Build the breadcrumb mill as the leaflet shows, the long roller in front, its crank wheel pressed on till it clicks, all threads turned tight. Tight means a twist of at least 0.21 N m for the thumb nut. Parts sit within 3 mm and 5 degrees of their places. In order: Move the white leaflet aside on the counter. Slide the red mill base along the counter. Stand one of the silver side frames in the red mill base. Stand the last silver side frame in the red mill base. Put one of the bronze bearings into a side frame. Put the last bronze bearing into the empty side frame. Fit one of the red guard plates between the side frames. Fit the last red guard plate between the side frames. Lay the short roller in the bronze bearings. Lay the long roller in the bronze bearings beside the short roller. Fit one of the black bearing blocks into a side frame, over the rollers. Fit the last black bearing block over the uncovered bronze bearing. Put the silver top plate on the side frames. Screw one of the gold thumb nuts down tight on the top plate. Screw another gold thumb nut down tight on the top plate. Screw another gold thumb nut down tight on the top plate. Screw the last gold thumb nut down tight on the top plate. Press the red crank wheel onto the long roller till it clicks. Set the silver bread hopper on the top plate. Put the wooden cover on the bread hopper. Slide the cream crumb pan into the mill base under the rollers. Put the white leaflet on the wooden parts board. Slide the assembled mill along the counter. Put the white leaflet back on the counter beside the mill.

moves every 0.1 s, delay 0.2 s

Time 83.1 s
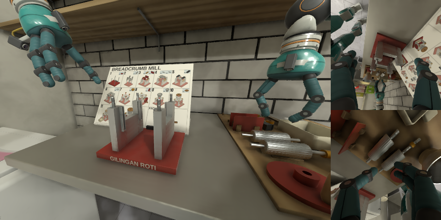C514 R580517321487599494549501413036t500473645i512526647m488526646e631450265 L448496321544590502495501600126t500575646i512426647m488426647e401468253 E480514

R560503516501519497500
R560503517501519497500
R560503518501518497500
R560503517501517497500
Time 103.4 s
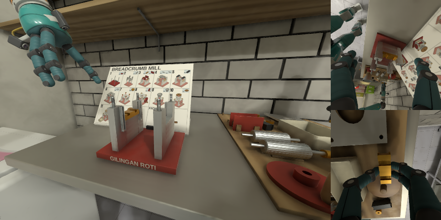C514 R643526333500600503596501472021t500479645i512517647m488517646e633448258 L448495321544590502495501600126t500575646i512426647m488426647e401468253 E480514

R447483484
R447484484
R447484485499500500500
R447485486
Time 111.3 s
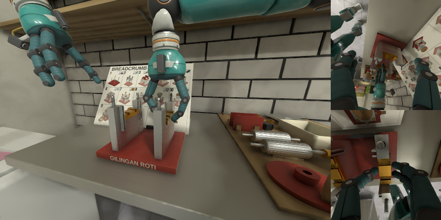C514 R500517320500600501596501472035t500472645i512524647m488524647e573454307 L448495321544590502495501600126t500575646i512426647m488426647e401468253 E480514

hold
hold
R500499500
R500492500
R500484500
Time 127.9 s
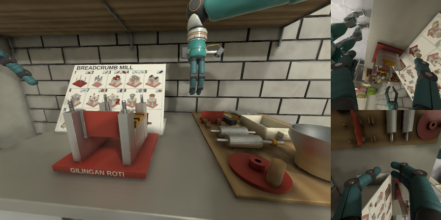C514 R532505353497600497491497400021t500480645i512519647m488519647e587451303 L418496306542590509479500598126t500575646i512426647m488426647e382470231 E480514

R535509525
R526507518
R517505512
R508502506
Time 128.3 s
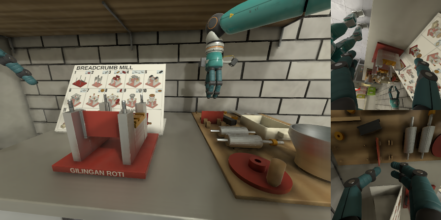C514 R548510364497600498491498400021t500480645i512519647m488519647e590454302 L418496306542590509479500598126t500575646i512426647m488426647e382470231 E480514

hold
R500500500
hold
hold
hold
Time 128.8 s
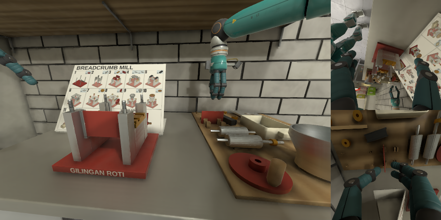C514 R550510365498600499491499400021t500480645i512519647m488519647e590455302 L418496306542590509479500598126t500575646i512426647m488426647e382470231 E480514

hold
R500508501501500500500
R501518502
R501526502501500500500
R500527501501500499500
R500525500
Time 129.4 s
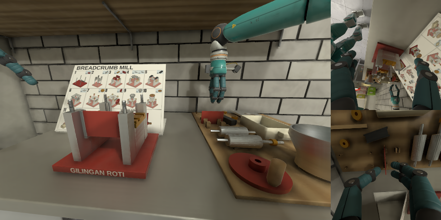C514 R551517366498600500491500400021t500480645i512519647m488519647e591457303 L418496306542590509479500598126t500575646i512426647m488426647e382470231 E480514

R500521500
R500517500
R500513500
R500508500
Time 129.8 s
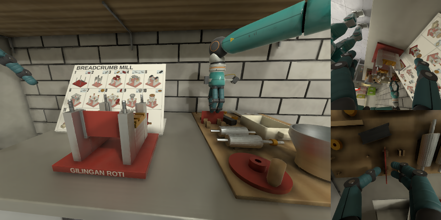C514 R551526366499600501491501400021t500480645i512519647m488519647e591461303 L418496306542590509479500598126t500575646i512426647m488426647e382470231 E480514

hold
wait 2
Rt500505500i500495500m500495500
hold
Rt500505500i500495500m500495500
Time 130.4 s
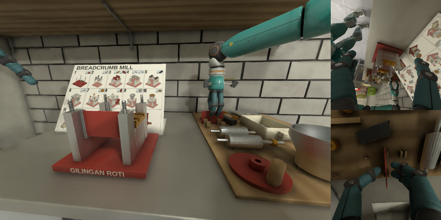C514 R551528366499600501491501400021t500480645i512519647m488519647e591462303 L418496306542590509479500598126t500575646i512426647m488426647e382470231 E480514

Rt500505500i500495500m500495500
Rt500505500i500495500m500495500
Rt500505500i500495500m500495500
Rt500505500i500495500m500495500
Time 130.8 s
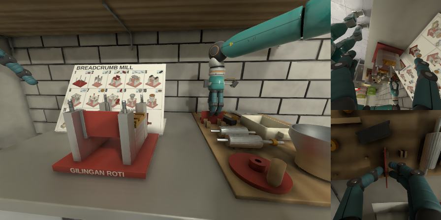C514 R551528366499600501491501400009t500487645i512513647m488513647e591462303 L418496306542590509479500598126t500575646i512426647m488426647e382470231 E480514

Rt500505500i500495500m500495500
Rt500501500i500495500m500495500
Rt500504498i500497498m500497498
Rt500509495i500494496m500494496
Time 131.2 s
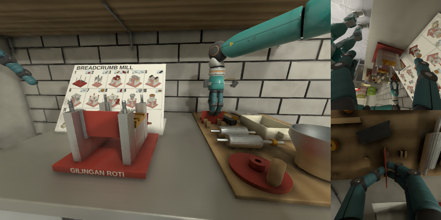C514 R551528366499600501491501400000t500491646i512508647m488508647e591462303 L418496306542590509479500598126t500575646i512426647m488426647e382470231 E480514

Rt500514493i500492495m500492495
R500495500
R500486500i500491496m500491496
R498476497e501486497
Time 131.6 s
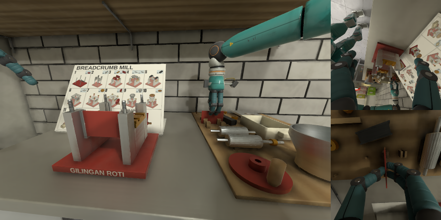C514 R551527366499600501491500400000t500492645i512508646m488507646e591462303 L418496306542590509479500598126t500575646i512426647m488426647e382470231 E480514

R494470492e502482496
R486468484
R476472472500500500500
R469476464
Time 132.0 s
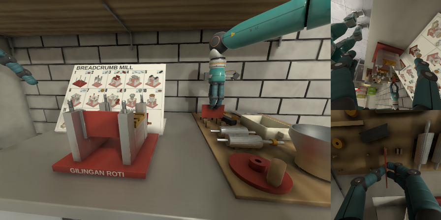C514 R549517364499600501491501400000t500492645i512507646m488507646e592455302 L418496306542590509479500598126t500575646i512426647m488426647e382470231 E480514

R467479460
R466480459
R465481460500500500500
R464481460
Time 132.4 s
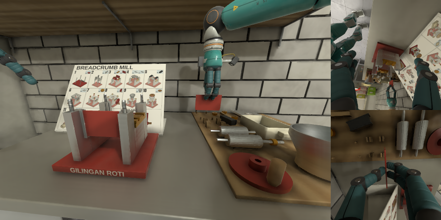C514 R535507348499600501491501400000t500492645i512507646m488507646e593449300 L418496306542590509479500598126t500575646i512426647m488426647e382470231 E480514

R464482461
R461482463e479485503
R459483466
R455484471500500500500
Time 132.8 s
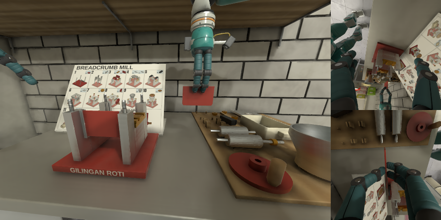C514 R520499331498600502491501400000t500492645i512508646m488507646e587444301 L418496306542590509479500598126t500575646i512426647m488426647e382470231 E480514

R451486477
R448490487
R446495498
R447499508500500500500
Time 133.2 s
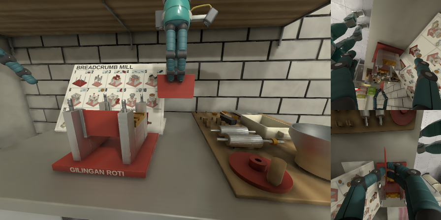C514 R497492319499600501491501400000t500492645i512508646m488507646e570440303 L418496306542591509479500598126t500575646i512426647m488426647e382470231 E480514

R450503515
R457504518
R465504516
R474504512
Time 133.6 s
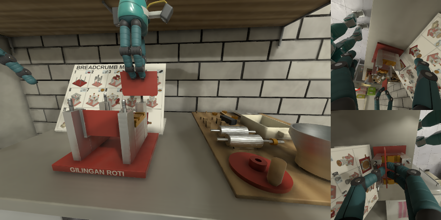C514 R476492324499600500491500400000t500492645i512508646m488507646e547442303 L418496306542591509479500598126t500575646i512426647m488426647e382470231 E480514

R484507508
R492507504
R497504502
hold
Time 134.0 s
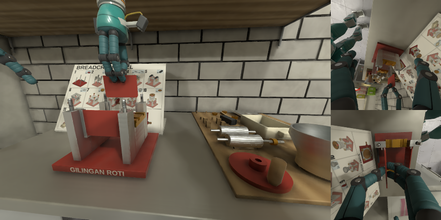C514 R468495328499600500491500400000t500492645i512508646m488507646e538444302 L418496306542591509479500598126t500575646i512426647m488426647e382470231 E480514

hold
hold
hold
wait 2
R500500501499500499500
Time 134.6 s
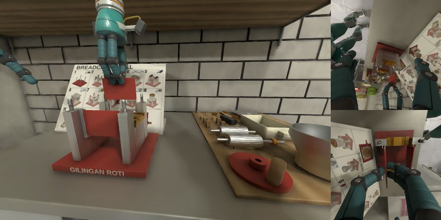C514 R467495328499600501491501400000t500492645i512508646m488507646e537445302 L418496306542590509479500598126t500575646i512426647m488426647e382470231 E480514

R499501504497500497500
R499503505495500496500
R499504503496500497500
R500504501
R500503500
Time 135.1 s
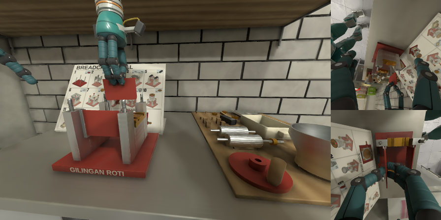C514 R467496329503600496491496400000t500492645i512507646m488507646e532446301 L418496306542590509479500598126t500575646i512426647m488426647e382470231 E480514

R500503500
R498502500
hold
R499501500500500501500
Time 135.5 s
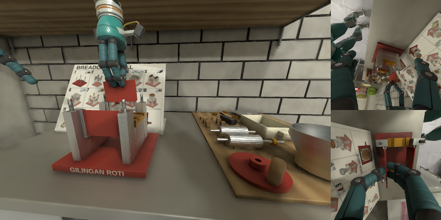C514 R467498329503600495491496400000t500492645i512508646m488507646e532447301 L418496306542590509479500598126t500575646i512426647m488426647e382470231 E480514

R501501500500500503500
R503502500500500504500
R503503500500500504500
R502503499500500503500
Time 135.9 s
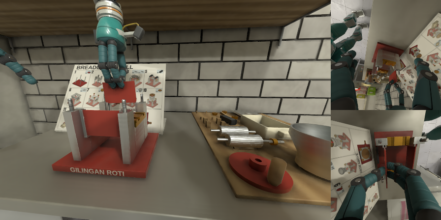C514 R467498329500600496491496400000t500492645i512508646m488507646e535447302 L418496306542590509479500598126t500575646i512426647m488426647e382470231 E480514

R502503500
R501502500
hold
hold
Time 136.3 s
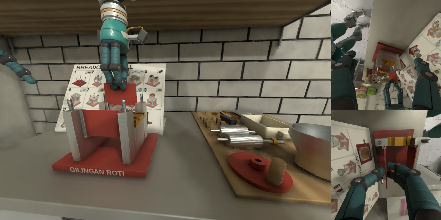C514 R468499329497600496491495400000t500492645i512508646m488507646e538448303 L418496306542590509479500598126t500575646i512426647m488426647e382470231 E480514

R500508500
R500517500
R500524500
R500524500
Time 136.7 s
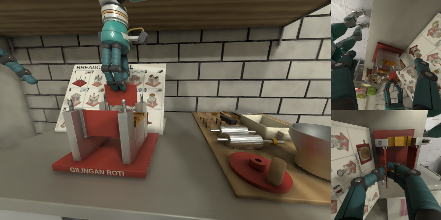C514 R468502329497600496491495400000t500492645i512508646m488507646e538450303 L418496306542590509479500598126t500575646i512426647m488426647e382470231 E480514

R500519500
R500513500
R500508500
R500506500
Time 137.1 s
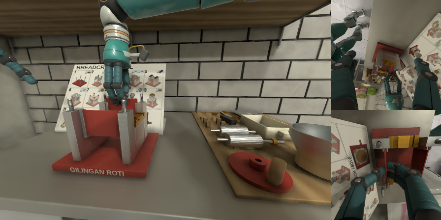C514 R468511329497600496491495400000t500492645i512508646m488507646e538453305 L418496306542590509479500598126t500575646i512426647m488426647e382470231 E480514

hold
hold
Rt500509496i500493497m500493497
Rt500503499i500498499m500498499
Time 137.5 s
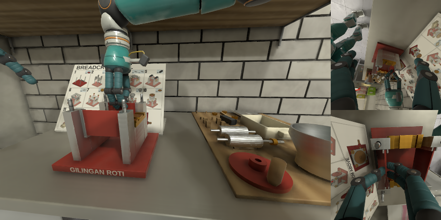C514 R468512329497600496491495400001t500491645i512509646m488509646e539454305 L418496306542590509479500598126t500575646i512426647m488426647e382470231 E480514

R500500500t500499500i500501500m500501500
Rt500498500i500502500m500502500
Rt500497500i500503500m500503500
Rt500496500i500504500m500504500
Rt500493500i500506500m500506500
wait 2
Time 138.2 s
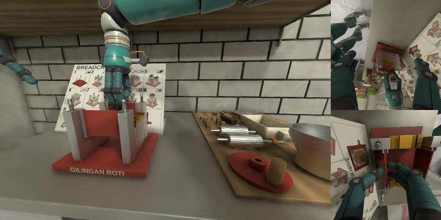C514 R468512329497600496491495400011t500486645i512513646m488513646e539454305 L418496306542590509479500598126t500575646i512426647m488426647e382470231 E480514

hold
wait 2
R500499500
R500494500
R500486500
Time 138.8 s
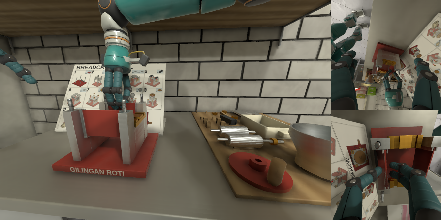C514 R468512329497600496491495400015t500483645i512516646m488516646e539454305 L418496306542590509479500598126t500575646i512426647m488426647e382470231 E480514

R500478500
R500473500
R500473500
R500477500
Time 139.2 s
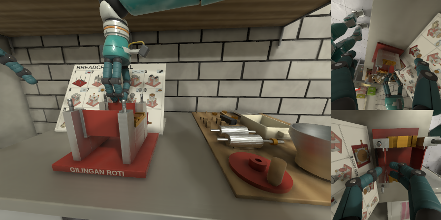C514 R468504329497600496491495400015t500483645i512516646m488516646e538450304 L418496306542590509479500598126t500575646i512426647m488426647e382470231 E480514

R500486500
hold
hold
hold
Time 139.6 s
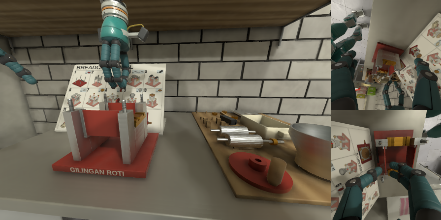C514 R468498329497600495491495400015t500483645i512516646m488516646e537447303 L418496306542590509479500598126t500575646i512426647m488426647e382470231 E480514

R510501500500499500500t500495500i500505500m500505500
R523503501500496500500t500487500i500513500m500514500
R537505503500489499500t500479500i500521500m500521500
R546507503500481498500t500474500i500526500m500526500e543498506
R554509503501473498500t500473500i500528500m500528500
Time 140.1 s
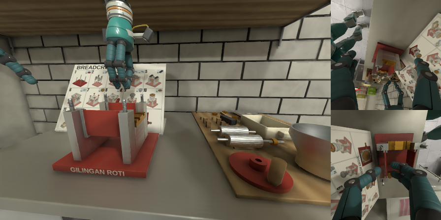C514 R474498330497600496496496400030t500475645i512523646m488523646e547447305 L418496306542590509479500598126t500575646i512426647m488426647e382470231 E480514

R558509502501467498500t500478500i500523500m500523500
R559510503501465497500
R556508503501464497500
R554508502502463498500
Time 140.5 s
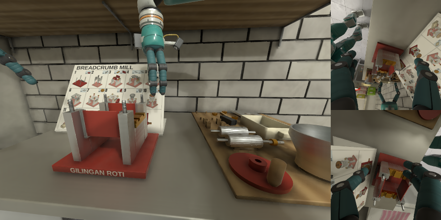C514 R498502331501600499537498407090t500446646i512553647m488553647e569448306 L418496306542590509479500598126t500575646i512426647m488426647e382470231 E480514

R554508502502463498500
R555508502502464499500
R556509503502464499500
R558509503502464500500
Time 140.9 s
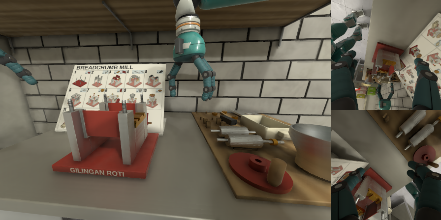C514 R524506332504600506583501445098t500442646i512557647m488557647e591450301 L418496306542590509479500598126t500575646i512426647m488426647e382470231 E480514

R558509502502467500500e551500468
R552511502502473500500
R541513502502480500500
R525515501501488500500
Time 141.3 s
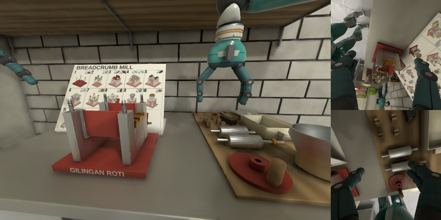C514 R546510333500599512599501485098t500442646i512557647m488557647e612451289 L418496306542590509479500598126t500575646i512426647m488426647e382470231 E480514

R511515501500495500500
R503510500
R501503500
hold
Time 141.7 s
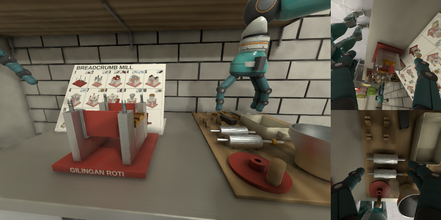C514 R556516334499599513600501500098t500442646i512557647m488557647e617452284 L418496306542590509479500598126t500575646i512426647m488426647e382470231 E480514

hold
hold
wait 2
R499508501501500500500
R499517501502500499500
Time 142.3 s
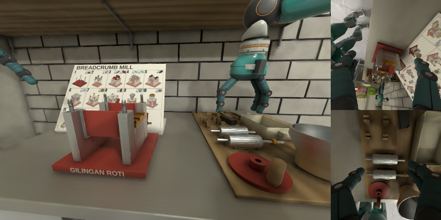C514 R556516334499599513600501500098t500442646i512557647m488557647e617452284 L418496306542590509479500598126t500575646i512426647m488426647e382470231 E480514

R499524501
R499527500501500499500
R499525500
R500520500
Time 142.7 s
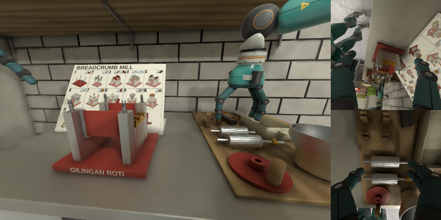C514 R555525334500599515600500500098t500442646i512557647m488557647e617455286 L418496306542590509479500598126t500575646i512426647m488426647e382470231 E480514

R500515500
R500512500
R500507500
hold
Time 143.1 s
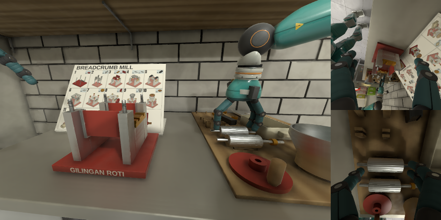C514 R555533335500599515600500500098t500442646i512557647m488557647e616458287 L418496306542590509479500598126t500575646i512426647m488426647e382470231 E480514

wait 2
R500500500t500507500i500495500m500495500
hold
Rt500505500i500495500m500495500
Ri500495500m500495500
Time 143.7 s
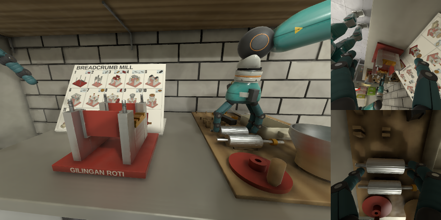C514 R555533335500599515600500500090t500447646i512554647m488554647e616458287 L418496306542590509479500598126t500575646i512426647m488426647e382470231 E480514

Ri500495500m500495500
Rt500501500i500495500m500495500
Rt500503500i500499500m500495500
Rt500504500m500495500
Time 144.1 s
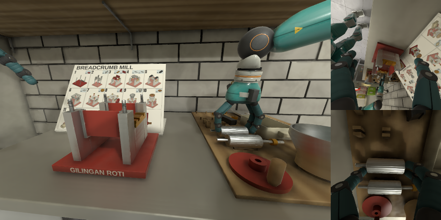C514 R555533335500599515600500500084t500448646i512550646m488548647e616458287 L418496306542590509479500598126t500575646i512426647m488426647e382470231 E480514

Rt500499500m500499500
Rt500511500i500489500m500491500
Rt500525498i500479499m500481499
Rt500536494i500471497m500472496
R499495500
R499487499t500536493i500471496m500472495
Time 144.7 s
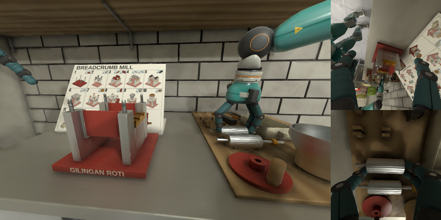C514 R555533335500599515600500500078t500451646i512547647m488545647e616458287 L418496306542590509479500598126t500575646i512426647m488426647e382470231 E480514

R493478496
R483474492501500500500e493489503
R471471486
R462472481
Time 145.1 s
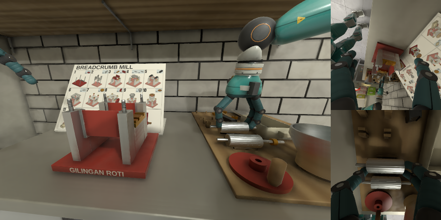C514 R550525332500599516600500500078t500451646i512547647m488545647e615456287 L418496306542591509479500598126t500575646i512426647m488426647e382470231 E480514

R457473479
R456474478
R455474479501500499500
R453476480e462489519
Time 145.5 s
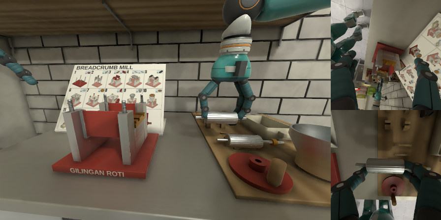C514 R532514323500599515600500500078t500451646i512547647m488545647e606453294 L418496306542591509479500598126t500575646i512426647m488426647e382470231 E480514

R451477484e457488518
R450479488e454489516
R448483492e451492514
R447485496e448493511
